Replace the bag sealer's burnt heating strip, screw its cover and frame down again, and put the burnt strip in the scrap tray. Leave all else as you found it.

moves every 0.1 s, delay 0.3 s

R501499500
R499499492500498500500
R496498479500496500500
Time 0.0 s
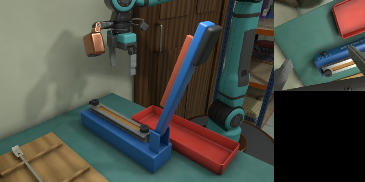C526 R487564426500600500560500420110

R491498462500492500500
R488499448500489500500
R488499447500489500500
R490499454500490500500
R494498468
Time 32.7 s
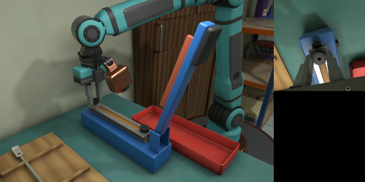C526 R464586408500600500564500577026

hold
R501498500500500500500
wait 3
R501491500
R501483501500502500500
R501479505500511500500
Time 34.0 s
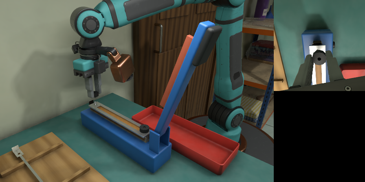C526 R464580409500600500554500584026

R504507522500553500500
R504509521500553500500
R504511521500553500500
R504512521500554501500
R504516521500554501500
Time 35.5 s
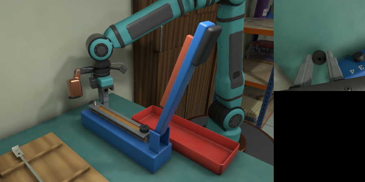C526 R467604432500600500549500413026

hold
hold
R501499500
hold
hold
R501499500500500500516
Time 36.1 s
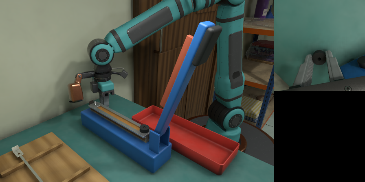C526 R467608433500600500547500412026

hold
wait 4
R501491500
R502482500500501500500
R506471497500505499500
R512464492499510498500
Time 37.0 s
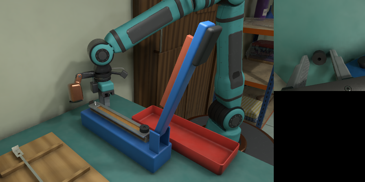C526 R467608433500600500547500412042

R521462480498516497500
R529464467497520496503
R533470455497520496500
R534473448497518496500
R533477445498516496500
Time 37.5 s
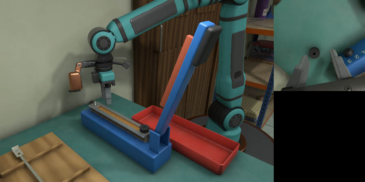C526 R471597429502600498536498407042

R532479444498514496500
R531480443498513496500
R531480443498513497500
R531480443498512497500
R531481443499511497500
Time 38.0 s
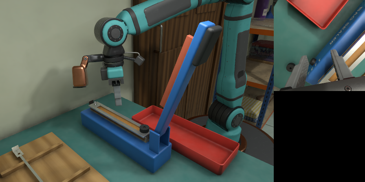C526 R484587407506600494511494401045

R530481443499509497500
R528482444499507498500
R525484451499505498500
R520487462
R513491475
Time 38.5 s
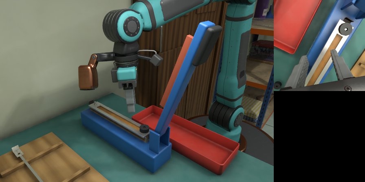C526 R497579384509599492495492400045

R507494486
R503496494
hold
R501498500
hold
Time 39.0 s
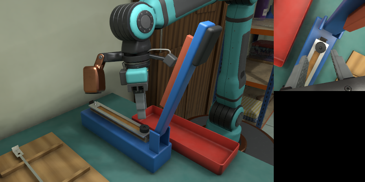C526 R503575370510599491492492401045

R501499501
hold
R501504500500500500491
R501512499
R502520498
R503524498
R503524498
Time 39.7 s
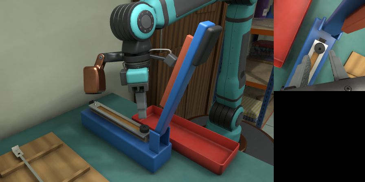C526 R503575370510599491492492401036

R503522499
R502518499
hold
R501504500498488502484
R501500501496467503500
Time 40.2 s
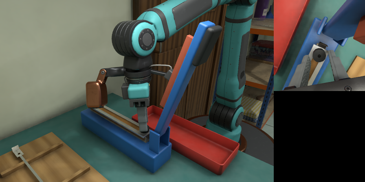C526 R504585369510599491492492401036

R501499501494447505500
R501499501493435506500
R501499501492431506500
R501499501491430506490
R501499501491430505500
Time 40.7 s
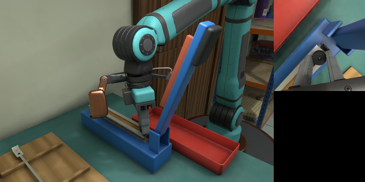C526 R504587369510599492530489405026

R501499501492430505500
R501499501494442504500
R501500501496463503500
R501500501499496500510
R501500501503529497508
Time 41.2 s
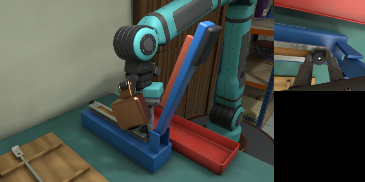C526 R504587369510599491596488475026

R501500501506554495500
R500499500507567493500
R500498500507571493500
R500498501507572493500
R501499501507572494500
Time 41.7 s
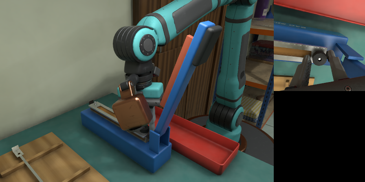C526 R504587369510599491590487459034

R501499501508572494500
R501499500506560495500
R501499500504538496500
R501499501501505500486
R500499501497471503500
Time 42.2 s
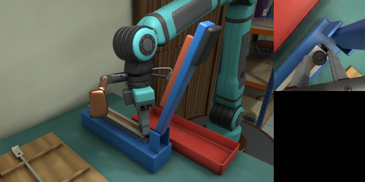C526 R504587369510599490520488403034

R500498501495446505500
R500498501493433506500
R500499500492429506500
R500499500491428506490
R501499500491428506500
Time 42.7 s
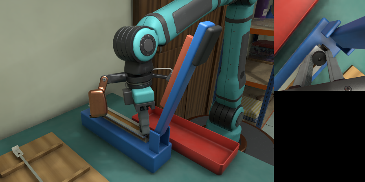C526 R504587369510599492526489404026

R501499500491428506500
R501499500493440505500
R500499501496462503500
R501499501499495500510
R500499501502529496509
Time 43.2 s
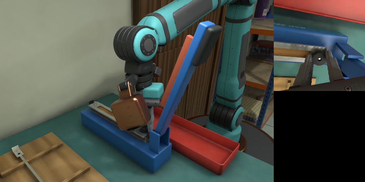C526 R504587369509599491593488465025

R501499501505554494500
R500499501507567493500
R501498500507571493500
R501498500507572493500
R501498501507572494500
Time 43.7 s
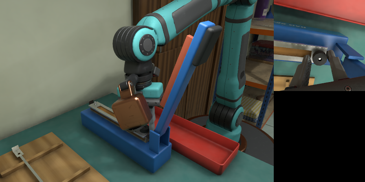C526 R504587369510599491590487459034

R501499501508572493500
R501499501507560495500
R500499500504538496500
R500499500501505500486
R500499501497471503500
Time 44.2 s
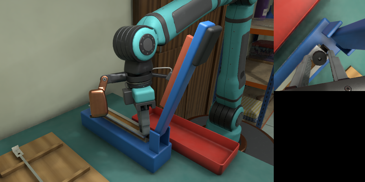C526 R504587369510599490520488403034

R501499501494446505500
R501499501493433506500
R501499501492429507493
R501499501491428507500
R501499501491428506500
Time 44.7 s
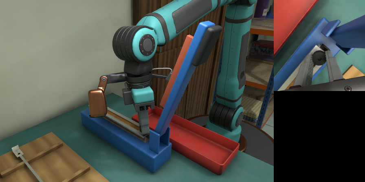C526 R504587369510599491526489404025

R501499501491427506500
R501499501493440504500
R501499501495462502500
hold
hold
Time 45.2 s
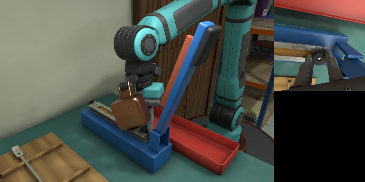C526 R504587369509599491596489474025

hold
hold
R501499501502523497510
R501499501505546495509
R501499501506564493500
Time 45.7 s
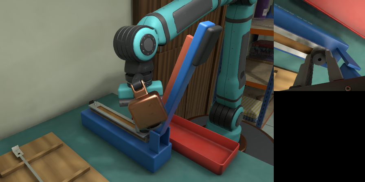C526 R504587369510599491599490497025

R500499500507570493500
R500499500507572493500
R501499500507572493500
R501499501508572493500
R501499501507568494500
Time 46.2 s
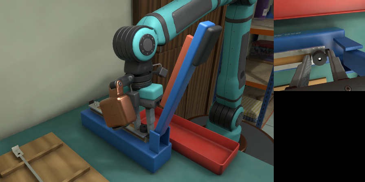C526 R504587369510599490573486433034

R501499501505549496500
R501498501503523498486
R501498501499487501500
R500499500496457504500
R500499501493438506500
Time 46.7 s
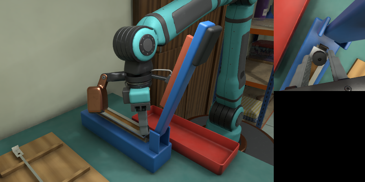C526 R504587369510599490495491401034

R500499500492430507500
R500499500491428507492
R500499500491428507500
R500499500491428506500
R501499500491432505500
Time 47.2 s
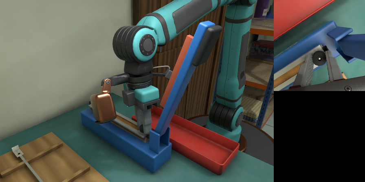C526 R504587369510599492554488417025

R501499500494451503500
R501499500496477501510
R501499500500513498509
R500499501503542496500
R500499501506562494500
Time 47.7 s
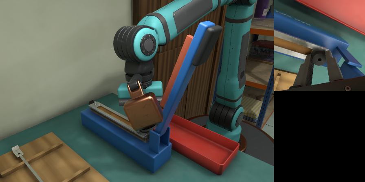C526 R504587369510599491599490493025

R500499501507570493500
R501499501507572493500
R501499501507572493500
R501498501508572493500
R501498500507568494500
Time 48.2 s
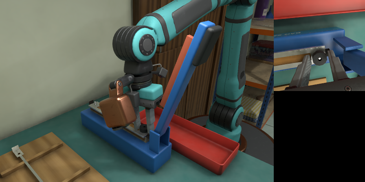C526 R504587369510599490573486433034

R501499500506549496500
R501499500503523498486
R501499501499487501500
R500499501495458504500
R500499501493438506500
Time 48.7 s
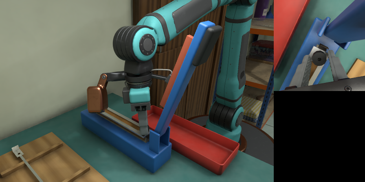C526 R504587369510599490491491401033

R500499500492430507492
R500499500491428507500
R500499500491428506500
R500499500490428506500
R501499500491432505500
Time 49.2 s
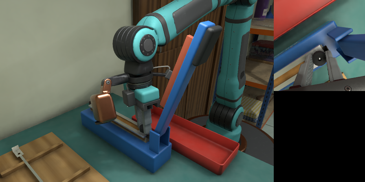C526 R504587369510599492545488412025

R501499500493451504500
R501499500497477501510
R501499501501513498509
R500499501504542495500
R500499501506562494500
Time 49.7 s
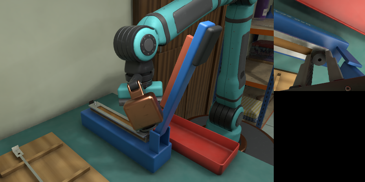C526 R504587369509599491599490489025

R500499501507570494500
R501499501507572494500
R501498501507572494500
R501498501507572493500
R501499500507568493500
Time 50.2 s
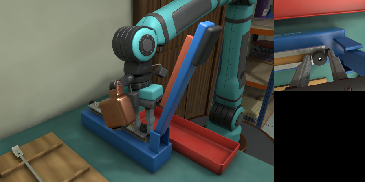C526 R504587369510599491573486433034

R501499500505549495500
R501499500503523498486
R501498501499487502500
R500499501496458505500
R500499501493438506500
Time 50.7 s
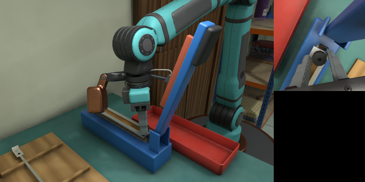C526 R504587369511599490495491401034

R500499501492430507492
R500499500492428507500
R501499500491428506500
R501499500491428506500
R501499500491432505500
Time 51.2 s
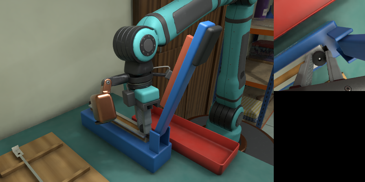C526 R504587369510599492554488417025

R501499501494451503500
R500499501496473501500
hold
R500499501499497500504
hold
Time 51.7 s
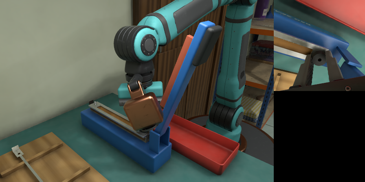C526 R504587369509599491599490493025

hold
hold
hold
R501499501502523497510
R501499501504546495509
R501498500506564493500
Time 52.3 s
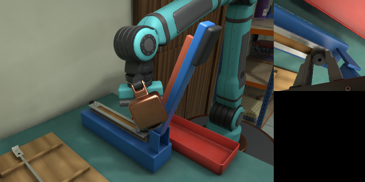C526 R504587369509599491600490498025

R501498500507570493500
R501498500508572493500
R501499501508572493500
R501499501508572493500
R500499501507569494500
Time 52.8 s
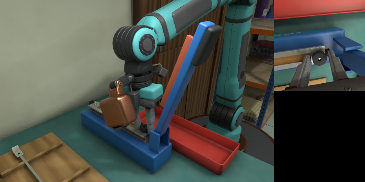C526 R504587369510599490573486434034

R500499501505550496500
R500499501502523498486
R501499501499487502500
R501499501496457504500
R501499500494438506500
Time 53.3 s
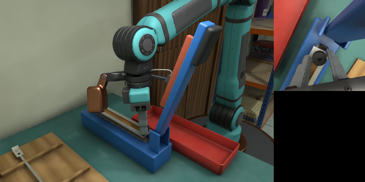C526 R504587369510599490491491401033

R501499501492430507492
R501499501491428507500
R501499501491428506500
R501499501491428506500
R501499501492431505500
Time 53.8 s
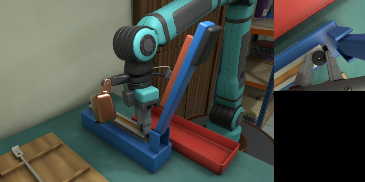C526 R504587369510599492554488417025

R501499501494450503500
R501499501497477501510
R501499501501513498509
R500499501504543495500
R500499500506562494500
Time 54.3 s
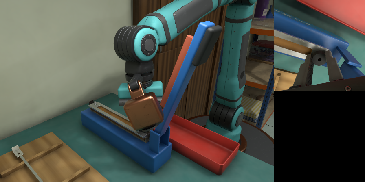C526 R504587369509599491599490493027

R500499500507570493500
R501499501507572493500
R501498501507572493500
R501498501507572494500
R501498500507568494500
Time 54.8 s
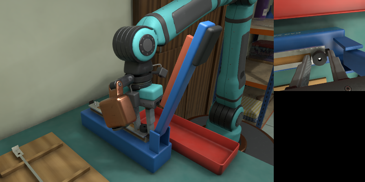C526 R504587369510599491580486441034

R501499500505549496500
R500499501503523498486
R500499501499487501500
R500499501496457504500
R500499501493438506500
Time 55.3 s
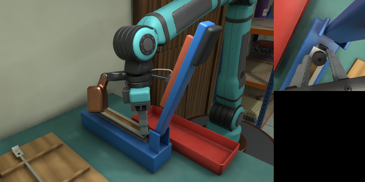C526 R504587369510599490491491401032

R501499501492430507492
R501499501491429507500
R501499501491428506500
R501499501491428506500
R501499501492431505500
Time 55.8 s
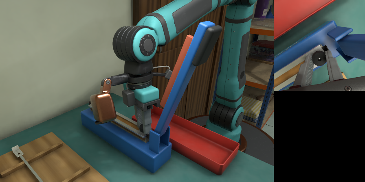C526 R504587369510599492554488417025

R501499501494451504500
R501499501497477501510
R500499501501513498509
R500499501504542495500
R500499500506562494500
